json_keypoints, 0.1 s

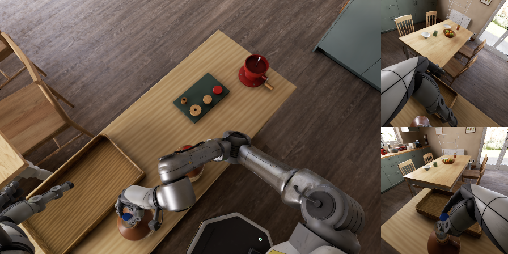R 531 38 324, 2 61 -79, 100 -6 -1, 8, tips 16 34 134, 17 68 135, 7 49 68, -11 46 61. L 649 50 633, 22 -70 -68, -78 -54 30, 104, tips 9 10 133, 25 -112 135, 7 -113 135, -11 -113 131. Camera 369 -45 1135, 17 -32 -93, -86 -51 2
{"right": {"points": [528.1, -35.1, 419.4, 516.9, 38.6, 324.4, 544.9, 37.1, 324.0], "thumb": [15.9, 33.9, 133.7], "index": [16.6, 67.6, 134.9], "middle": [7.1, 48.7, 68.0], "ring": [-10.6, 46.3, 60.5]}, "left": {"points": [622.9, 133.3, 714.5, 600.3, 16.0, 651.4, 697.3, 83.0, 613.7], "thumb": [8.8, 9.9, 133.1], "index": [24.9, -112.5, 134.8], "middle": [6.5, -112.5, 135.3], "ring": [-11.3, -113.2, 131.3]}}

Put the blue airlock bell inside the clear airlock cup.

{"right": {"points": [525.8, -24.3, 415.5, 518.7, 49.2, 320.4, 538.7, 48.0, 320.2], "thumb": [13.8, 40.9, 131.7], "index": [17.6, 61.0, 133.1], "middle": [7.1, 48.7, 68.3]}, "left": {"points": [622.5, 133.6, 714.5, 600.0, 16.4, 651.4, 697.0, 83.3, 613.8]}}
